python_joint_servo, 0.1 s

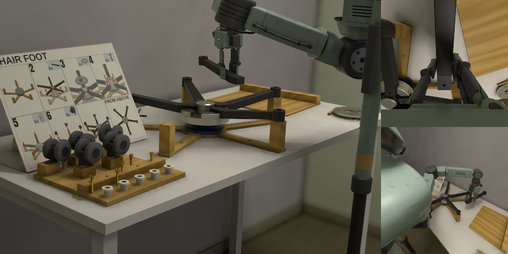R joints -48 109 87 103 69 87 -38, 713 -59 137, 0 -5 -100, -30 -95 5, 32. Torso joints 601. Base. Camera -555 1611 513, 63 -73 -26, -75 -66 3
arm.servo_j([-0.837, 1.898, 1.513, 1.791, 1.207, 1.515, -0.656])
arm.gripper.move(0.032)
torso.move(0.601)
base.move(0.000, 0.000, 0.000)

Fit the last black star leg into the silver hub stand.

arm.servo_j([-1.037, 1.912, 1.454, 1.917, 1.182, 1.506, -0.960])
arm.gripper.move(0.000)
torso.move(0.599)
